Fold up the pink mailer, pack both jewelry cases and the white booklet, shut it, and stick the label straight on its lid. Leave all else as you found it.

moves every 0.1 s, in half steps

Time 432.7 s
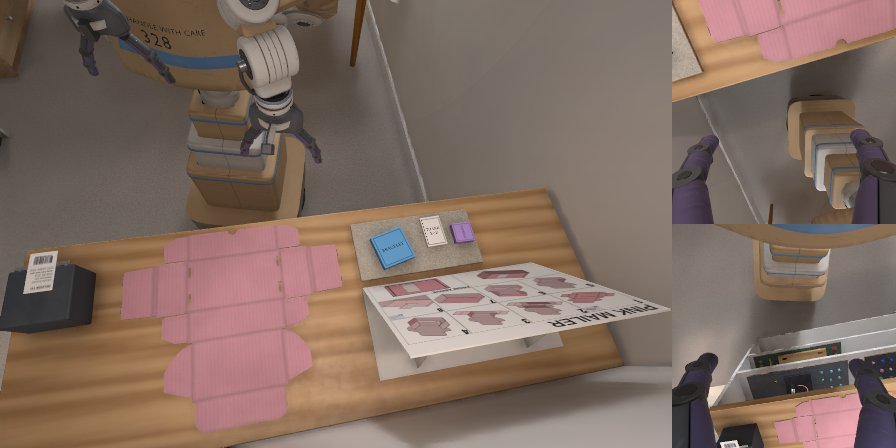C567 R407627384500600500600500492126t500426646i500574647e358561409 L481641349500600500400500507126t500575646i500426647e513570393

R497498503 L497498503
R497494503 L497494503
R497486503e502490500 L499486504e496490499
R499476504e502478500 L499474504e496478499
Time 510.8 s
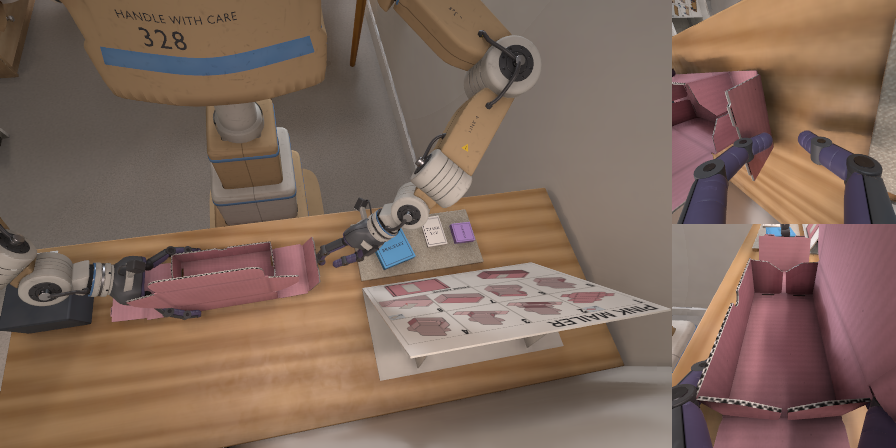C567 R436675292579559513516500401116t500435646i500567646e351606324 L507674303443579478580560506025t500522646i500480646e574595363

Rt500501500 L444458494492500499500i500495501
Ri500496502 L446454494i500496501
Rt500504501i500492502 L443462491
Rt500507502i500489503 L441472491
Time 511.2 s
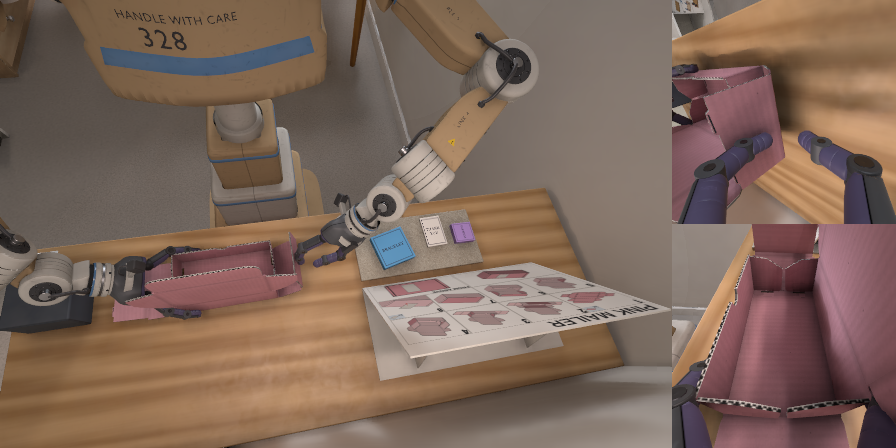C567 R436676292579560512515500401115t500435646i500566646e351606324 L496666301443579475580559505021t500522646i500484645e571594359

Rt500510502i500484503 L437478490501500496500
Rt500508502i500488503 L436482492502498486500i500487503
Rt500505502i500491503 L438486495504496476500i500477506e433472435
Rt500503501i500496501 L454494495505494466500i500485503
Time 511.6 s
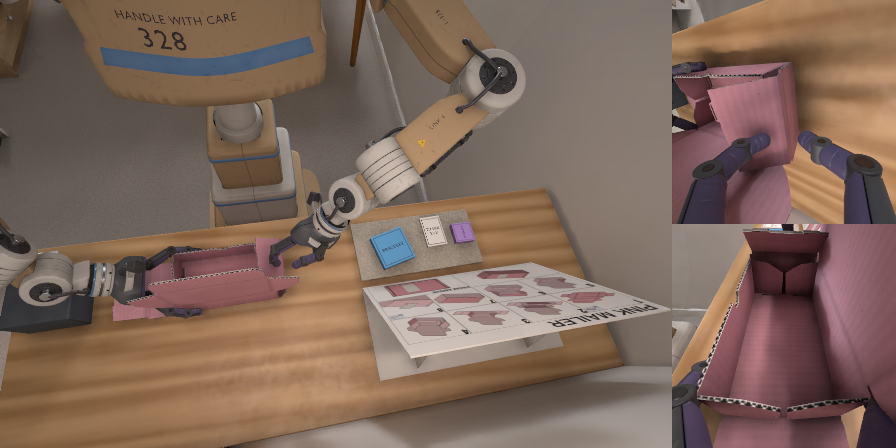C567 R437675292580559513516501401112t500435646i500564647e351606324 L485663299453585476586550508029t500522646i500477647e562591350

Rt500502501i500497501 L460500496506494462500i500490502
Ri500498501 L468510497506494460500
Rt500502501i500498501 L472518500508492461500i500495501
Rt500502500i500498501 L480524501508492461500i500497501
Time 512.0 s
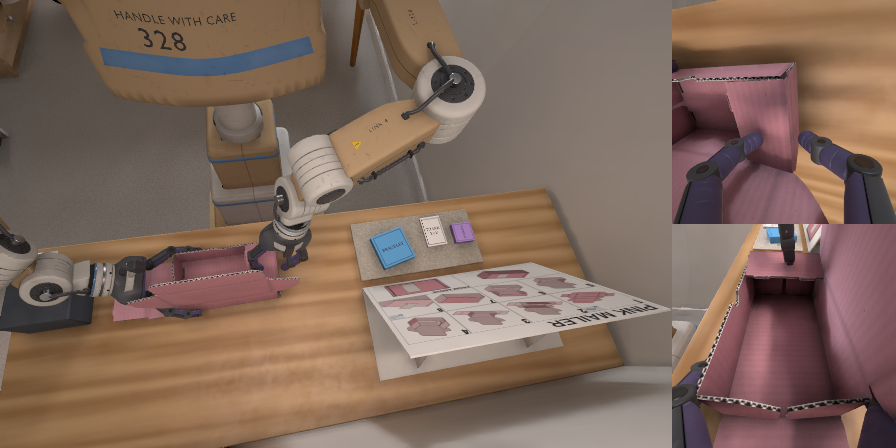C567 R437675292580559513516501401116t500434646i500566646e351606324 L478666298478595479596526514035t500522646i500471648e543586338

Rt500502500 L490526502506494460500i500500501
Rt500502501 L497528504505494466500i500503500
Rt500503501i500495502 L501526504504494474500i500505500e421492490
Rt500505501i500493502 L505524505503496480500i500506499e444494497
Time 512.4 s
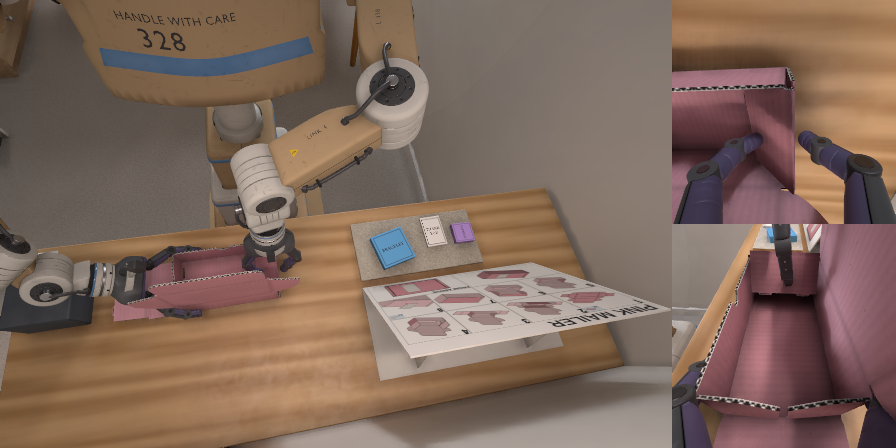C567 R437675292579559513516500401117t500434645i500567646e351606324 L478672298499598482598504518034t500522646i500471648e524584333

Rt500508502i500488503 L508518503500498488500i500507499e464500499
Rt500509502i500485503 Li500508499e484502500
Ri500487503 L508506503501500496500i500508499
Rt500506502i500491503 Li500507499
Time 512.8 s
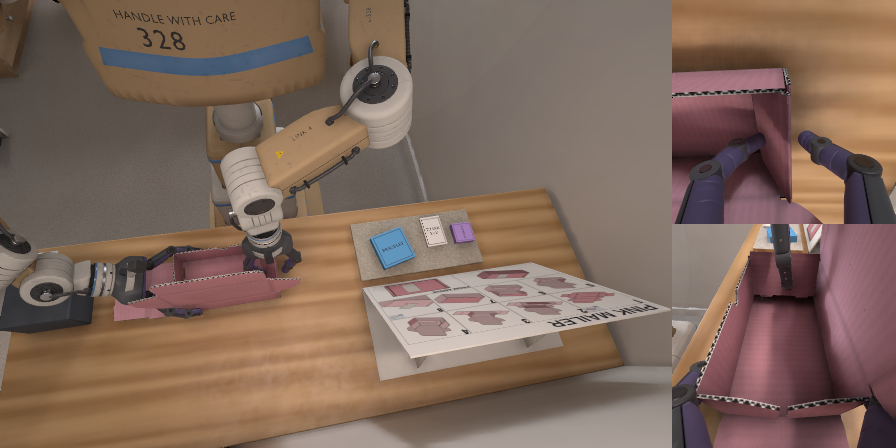C567 R437675292579559513516500401112t500435646i500564646e351606324 L478674298503598483598500518031t500522646i500475647e519583333

Rt500504501i500494502 Li500508499
Rt500503501i500496502 L506500503500500500500
Rt500503501i500496501 Lt500495500i500503499
Rt500502501i500497501 L507504505i500501499
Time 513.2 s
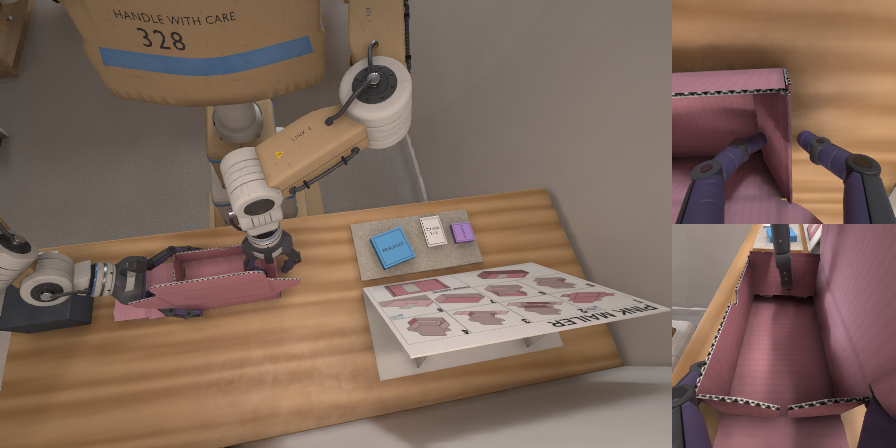C567 R437675292579559513516500401116t500434646i500566646e351606324 L478674298503598483598500518028t500520646i500475647e519583333

L507508505t500495500
L508508503t500499500i500503500
L510506503t500496498i500511498
Rt500504501i500494502 Li500511498
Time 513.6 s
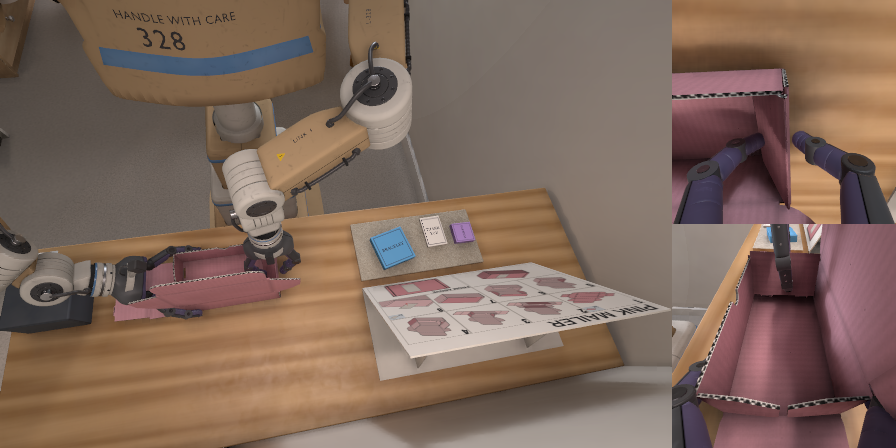C567 R437675292579559513516500401115t500434646i500566646e351606324 L479675298503598482598500518022t500516645i500476646e519584333

Rt500505501 L509504505
Rt500505501i500494502 Lt500496499i500508498
Rt500506501i500492502 Li500510498
Ri500491502 Lt500495499i500511497
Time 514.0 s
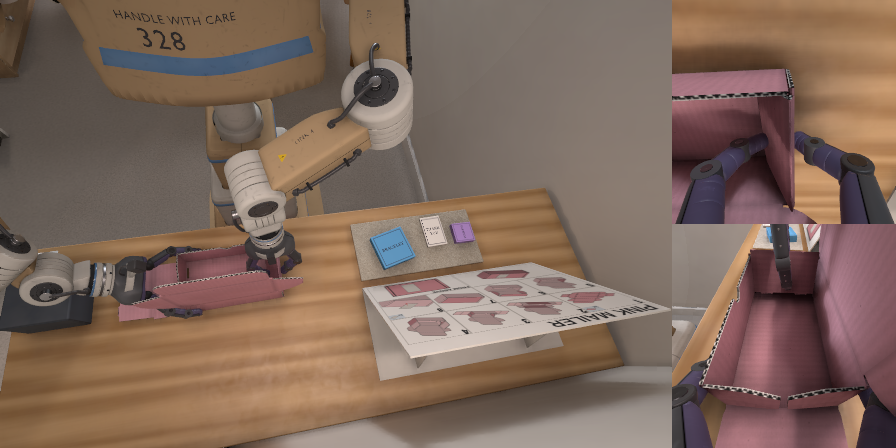C567 R437675292579559513516500401112t500436646i500564647e351606324 L479675298503598482598500518020t500515645i500478646e520584333

Lt500494498i500513496
Rt500504501i500494501 Lt500493498i500514496
Rt500508502i500490502 L504498503t500496499i500508498
Rt500512502i500483503 L500496502t500501500i500501500
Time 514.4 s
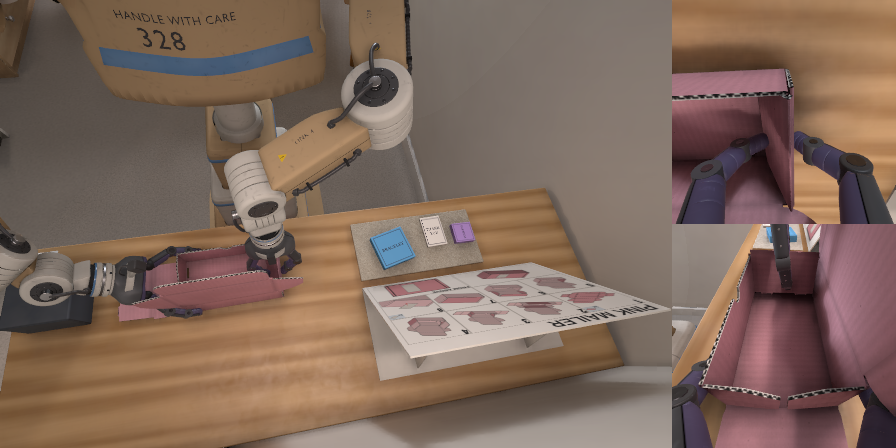C567 R437675292579559513516500401111t500436646i500564647e351606324 L479675298503598483598500518019t500514645i500478646e520584333

Rt500513502i500482503 L497496504t500503500i500498500
Li500497500
L500496502i500498500
hold
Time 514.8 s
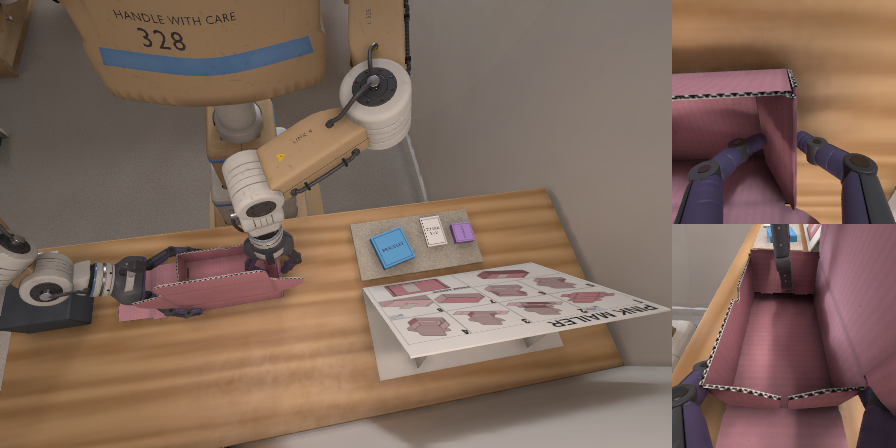C567 R437675292579559513516500401110t500437646i500563647e351606324 L479675298503598483598500518026t500517645i500475646e519584333

L500492502
L501482504
L501476504
L504474503
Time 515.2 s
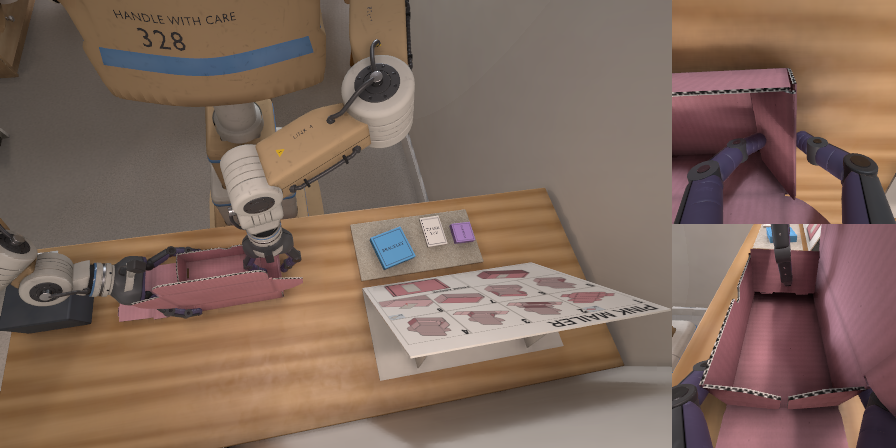C567 R437675292579559513516500401110t500437646i500563647e351606324 L479672298503598483598500518026t500518645i500475646e520583333

Rt500510502i500484503 L504480503
L504488503
Lt500499499
hold
hold
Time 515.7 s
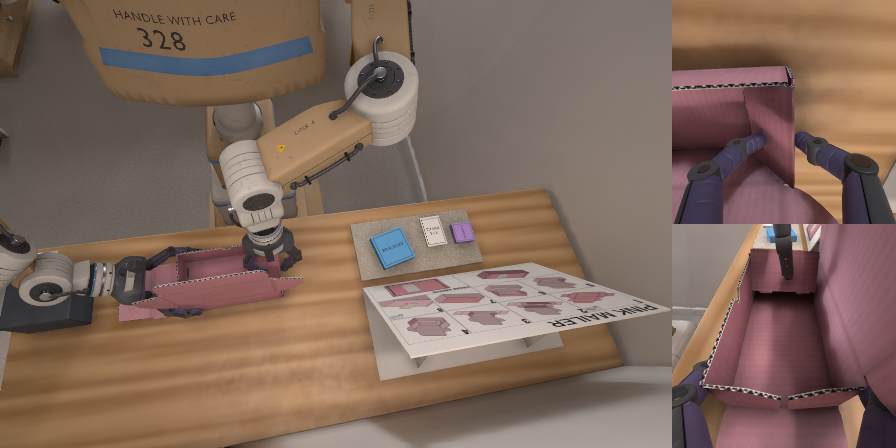C567 R437675292579559513516500401110t500437646i500563647e351606324 L479670298503598483598500518026t500517644i500475646e520581333

hold
hold
R503496505 L503498505t500499500
hold
R504496503 Li500501500
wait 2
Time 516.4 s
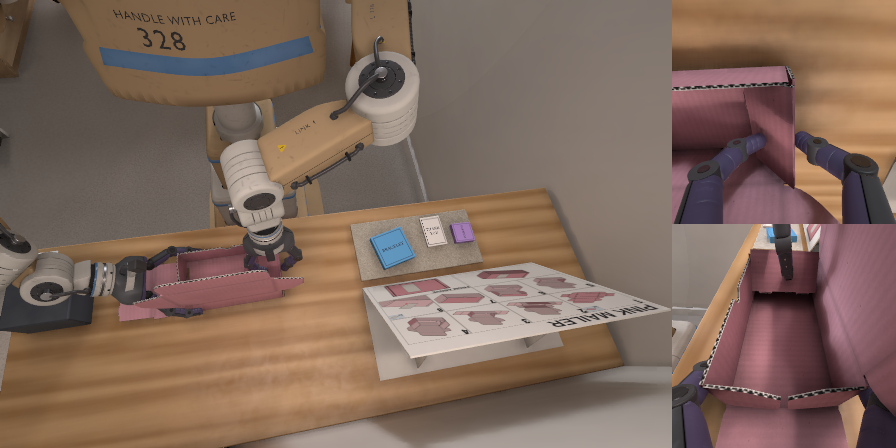C567 R437675292579559513516500401110t500436646i500563647e351606324 L479670298503598483598500518026t500517645i500475646e521581333

L502492500492526485500t500501501i500501500e468476497
L503486496485554467500t500498500i500507499e449460500
L503482494480568459500t500493498i500513496
L501484494480566459500t500496499i500508498
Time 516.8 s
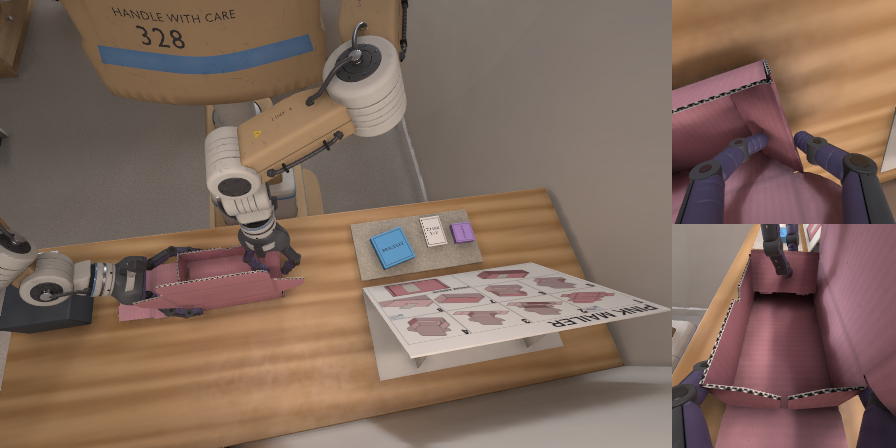C567 R437675292580559513516500401110t500437646i500563647e351605324 L480668297514595472598482488022t500517645i500478646e513575333

L503486494480566459500t500495499i500508498
L503486494480566459500i500505499
L501490496480566459500t500497499i500503500
L498494500481560463500i500501500e471506504
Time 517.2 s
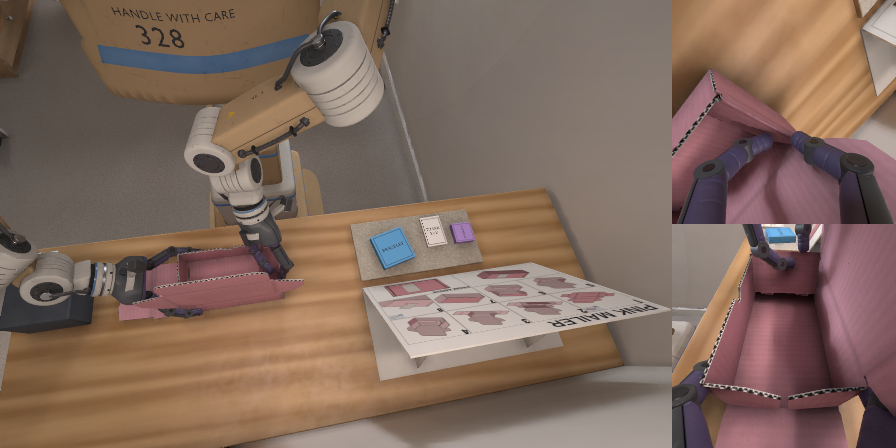C567 R437675292580559512515500401110t500437646i500564647e351606324 L480666295522584450572451450015t500514645i500482645e504573334

L500496502487534480500t500505501i500500501
L499500504494508497500t500509502i500496502
L501504504503494505500i500495502
R502498502500500500500 L502496502500502500500i500495502
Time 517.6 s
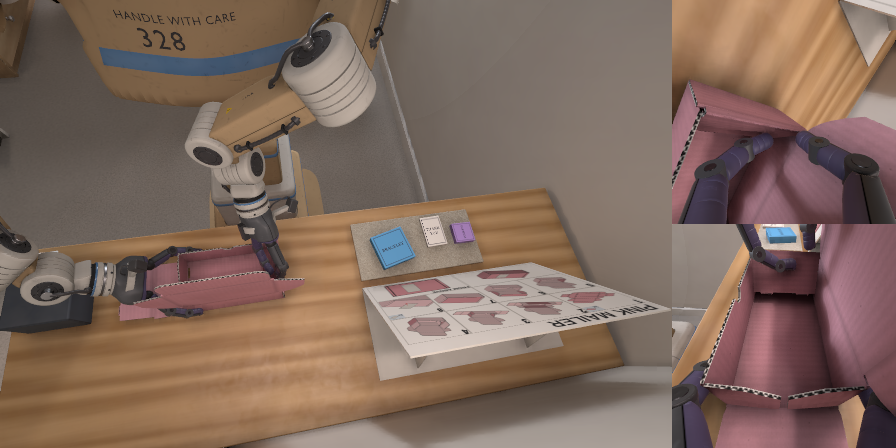C567 R437675292579559513516500401110t500437646i500564647e351606324 L479666295521580443561444444023t500521646i500482646e503574334

Lt500501500i500494502
L502496502498502498500
hold
hold
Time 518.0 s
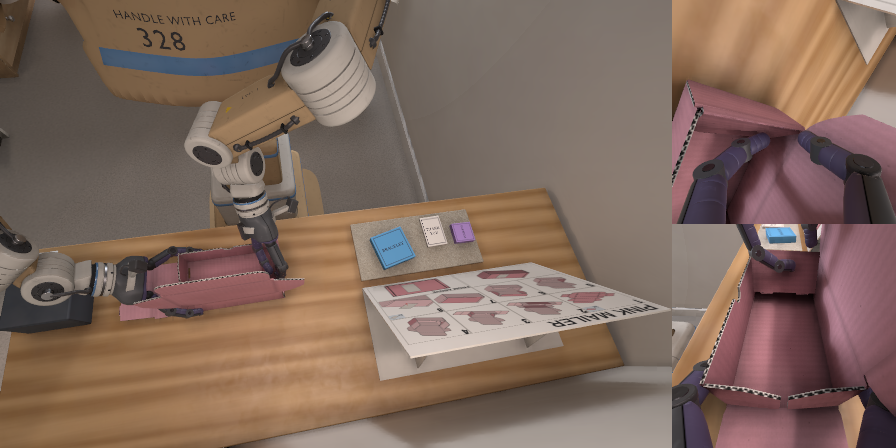C567 R437675292580559513515500401110t500437646i500563647e351606324 L479665294521579442559443443027t500522646i500478647e503574334

L503500505502498500500
L503504505506496503500
R500496502 L503506505508496503500
R500496502498498502500 L501508506508496503500
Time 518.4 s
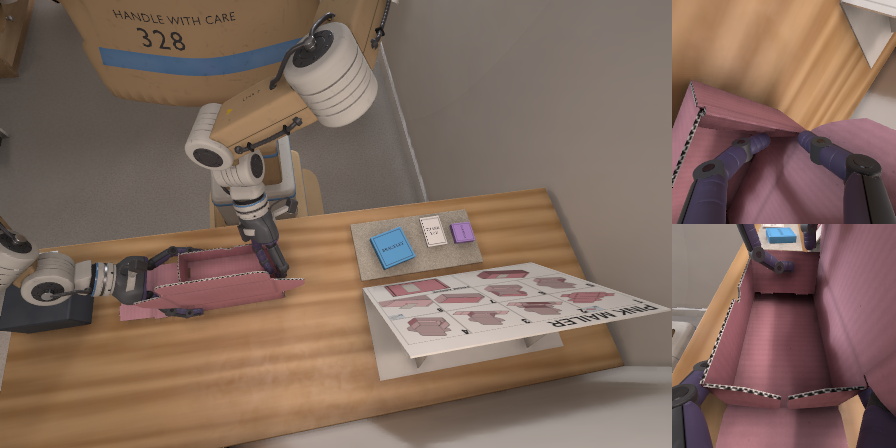C567 R437675292580559513515500401110t500437646i500563647e351606324 L479666295521581445561445443027t500522646i500479647e504574334

L499512506510498503500
Rt500511502i500483503 L499514506512500502500
R499498504500500500500 L495516505512504500500
L493520505512508498500
